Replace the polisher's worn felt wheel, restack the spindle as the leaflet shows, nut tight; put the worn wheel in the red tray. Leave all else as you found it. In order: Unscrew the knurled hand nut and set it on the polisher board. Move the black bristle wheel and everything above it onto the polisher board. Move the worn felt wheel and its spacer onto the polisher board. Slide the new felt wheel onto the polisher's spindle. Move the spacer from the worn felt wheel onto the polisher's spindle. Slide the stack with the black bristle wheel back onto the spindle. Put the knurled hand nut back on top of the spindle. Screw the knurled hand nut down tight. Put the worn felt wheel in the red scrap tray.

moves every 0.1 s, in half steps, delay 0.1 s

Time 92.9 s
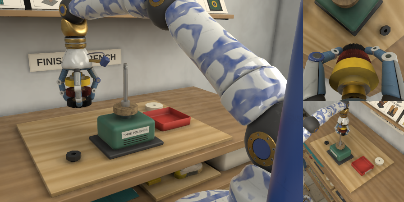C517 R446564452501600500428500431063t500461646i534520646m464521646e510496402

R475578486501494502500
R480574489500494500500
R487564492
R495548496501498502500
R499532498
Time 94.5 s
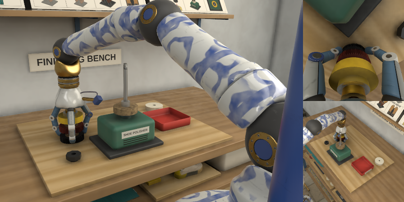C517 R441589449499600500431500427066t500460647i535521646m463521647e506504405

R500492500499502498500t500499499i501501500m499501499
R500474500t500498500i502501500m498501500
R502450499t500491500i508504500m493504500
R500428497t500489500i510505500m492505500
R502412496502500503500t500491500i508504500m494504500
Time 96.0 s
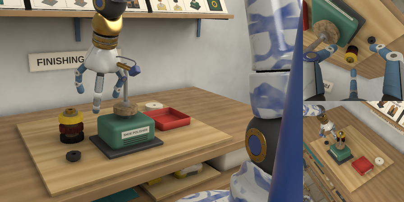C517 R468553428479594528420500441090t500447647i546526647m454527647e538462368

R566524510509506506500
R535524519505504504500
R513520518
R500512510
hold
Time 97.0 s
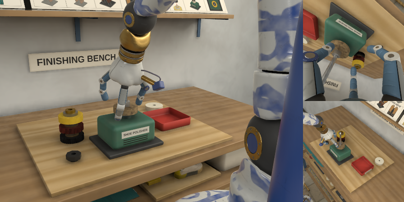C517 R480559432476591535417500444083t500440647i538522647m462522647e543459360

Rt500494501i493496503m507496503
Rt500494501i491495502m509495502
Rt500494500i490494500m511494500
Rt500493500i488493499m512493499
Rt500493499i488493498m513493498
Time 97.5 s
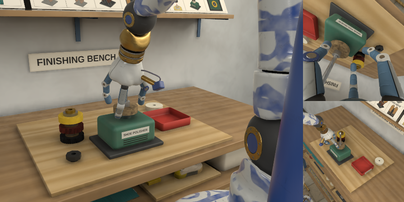C517 R480559432476591535417500444072t500431648i528516650m473516651e543459360

Rt500493499i488493498m512493498
Rt500493499i488493497m512493497
Rt500494499i490495498m509495498
Rt500494499i494497498m506497498
Rt500493498
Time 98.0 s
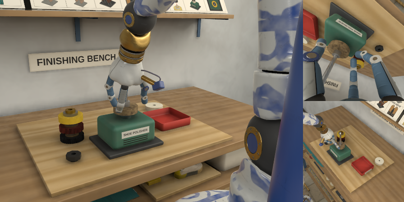C517 R480559432476591535417500444054t500419647i511506647m490506648e543459360

Rt500492497
hold
hold
hold
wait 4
R497504507
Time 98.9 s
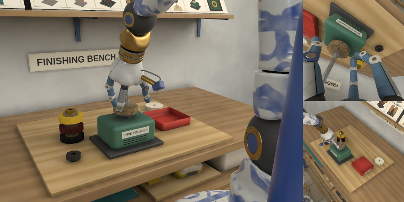C517 R480559432476591535417500444057t500411644i509505646m491505647e543459360

R493508515
R488512521501502502500
R484514526
R484518526
R486518529
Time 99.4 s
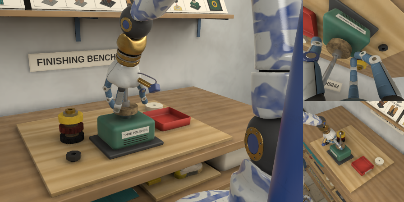C517 R477562436476591535417500445057t500411644i509505646m491505647e542461365

R493514525
R495510518
R499506508502500499500m500499500
hold
R501500502500500500500
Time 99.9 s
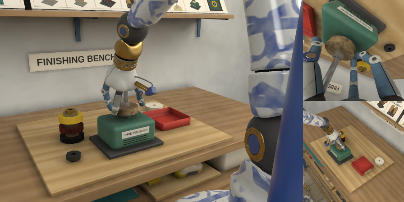C517 R475565441477591535417500444057t500411644i509505646m492506647e539463372

Rm500498500
hold
Rt500507502i499499500m500497499
Rt500510502
Rt500510502
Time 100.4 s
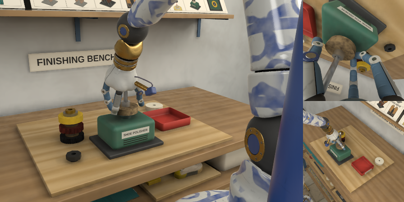C517 R475565441476591535417500444056t500412644i509506646m491505647e539463372

Rt500512501
Rt500513501i500499500
Rt500514500i500498500m502497499
Rt500518500i501496499
Rt500522501i501494499m503494497
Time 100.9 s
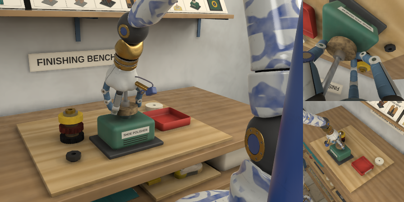C517 R475565441476591535417500445049t500425644i508507647m491507647e540463372

Rt500523503i501492498m504491496
Rt500518505i500489497m505489495
hold
hold
hold
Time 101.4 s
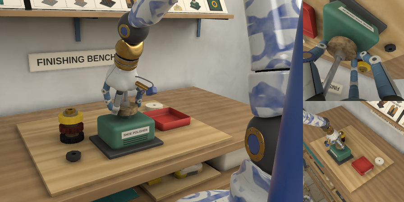C517 R476565441476591535417500445049t500426645i509507647m491507647e540463372

R502492499
R502482499
R500468500
R500454500
R502434499
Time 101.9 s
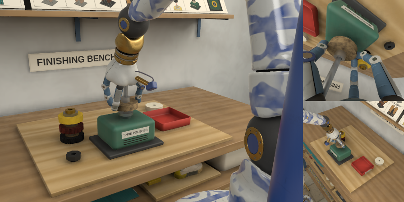C517 R476560441476591535417500444049t500426646i510507647m492507647e540462370

R500416497
R499408498
R499408498
R499410498
R499418498
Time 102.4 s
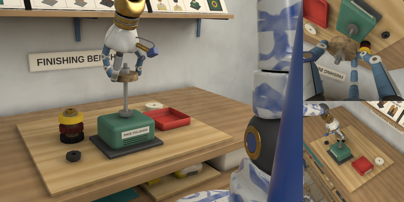C517 R476538442476591535417500445049t500426646i510507647m492508647e543459362

R500440497
R502462499
R500482500
hold
hold
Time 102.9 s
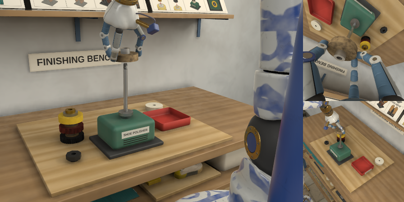C517 R476526441476591535417500445049t500426646i510507647m492508647e544459358

hold
R509494503
R522490507500502500500
R542486512500504500500
R561488518500506500500
R576502522500510500500
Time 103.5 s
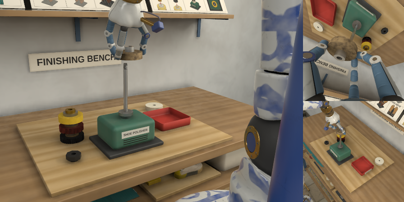C517 R480525443477591536416500446049t500426646i510507647m492508647e545458356

R586522525500512500500
R583544525500514500500
R578560524499516498500
R568570521499516498500
R563576517500516500500
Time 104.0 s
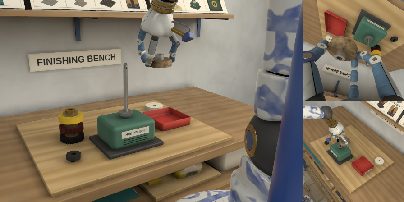C517 R501533449481591538411500455049t500426646i510507647m492508647e547458353

R557582516502518499500
R552586515502518499500
R546588514502518499500
R540590511500518500500
R536594509499516498500
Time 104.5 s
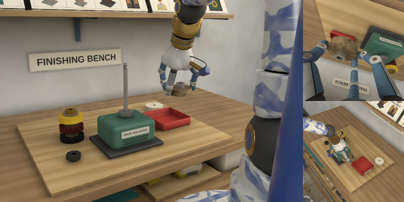C517 R515552453486591540405500468049t500426646i510507647m492508647e548459360

R531596510500514497500
R526594509502514499500
R519588506502512499500
R512572504500508500500
R506554501500506500500
